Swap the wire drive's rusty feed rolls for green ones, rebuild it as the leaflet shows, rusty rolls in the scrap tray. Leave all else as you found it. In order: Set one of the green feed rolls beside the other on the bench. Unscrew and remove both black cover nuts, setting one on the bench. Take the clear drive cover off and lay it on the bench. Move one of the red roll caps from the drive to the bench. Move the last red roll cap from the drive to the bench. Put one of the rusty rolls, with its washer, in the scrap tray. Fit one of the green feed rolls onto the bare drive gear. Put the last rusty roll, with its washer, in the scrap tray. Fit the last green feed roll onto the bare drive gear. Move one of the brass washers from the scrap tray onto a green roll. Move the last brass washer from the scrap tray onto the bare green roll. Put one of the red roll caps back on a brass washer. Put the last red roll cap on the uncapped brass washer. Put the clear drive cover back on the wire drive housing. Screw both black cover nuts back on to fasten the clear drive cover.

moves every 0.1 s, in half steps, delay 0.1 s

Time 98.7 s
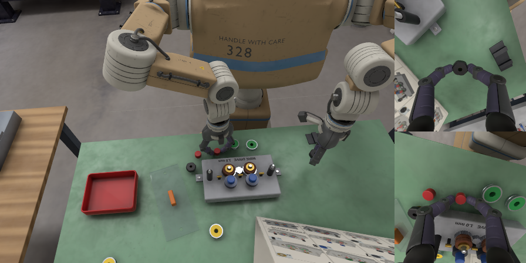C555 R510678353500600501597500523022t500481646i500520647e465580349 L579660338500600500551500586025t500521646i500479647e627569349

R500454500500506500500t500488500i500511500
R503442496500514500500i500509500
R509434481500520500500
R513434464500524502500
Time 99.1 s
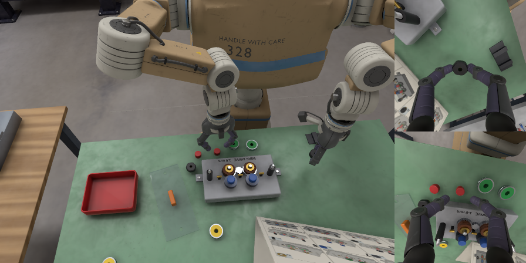C555 R510668352500600500599500517043t500469646i500529647e463573351 L579660338500600500551500586025t500521646i500479647e627569349

R520452444500526500500
R524476431500526500500e530492500
R524496433500524500500e537500497
R520504446498520500500e535508495
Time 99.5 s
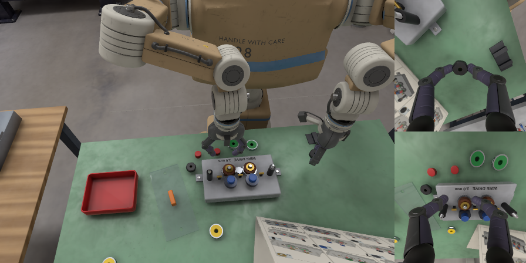C555 R515660339500600501600500497047t500468646i500531647e466568353 L579660338500600500551500586025t500521646i500479647e627569349

R513508468498512500500e523516493
R506510485498508500500
R501506494
hold
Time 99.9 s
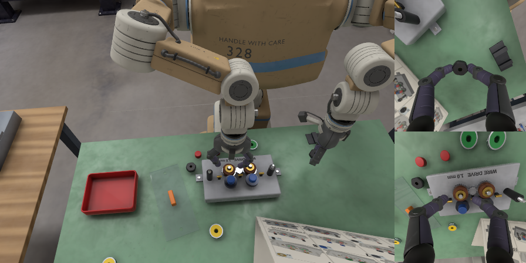C555 R517662332500600501599500488047t500468646i500531647e471570352 L579660338500600500551500586025t500521646i500479647e627569349

hold
hold
R499506504
R499516504
R499522504
